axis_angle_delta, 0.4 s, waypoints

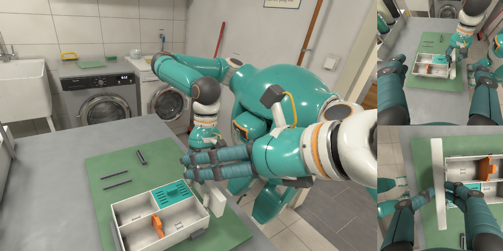R 420 112 134, 7 25 -97, 100 -1 7, 14, tips 0 -17 145, 12 15 147, -12 14 146. L 482 241 324, 8 -80 -59, -100 -6 -4, 126, tips 0 75 145, 12 -74 147, -12 -74 147. Base. Camera 686 441 537, -46 -73 -50, -87 49 7

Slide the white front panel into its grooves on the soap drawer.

right position: 0.1 -0.1 -0.9; rotation: 0.08 0.91 -0.41 1.0; gripper: 0.0; thumb: 0.0 1.9 -0.9; index: 0.0 -1.4 -0.6; middle: 0.0 -1.4 -0.6
left position: 0.0 0.0 0.0
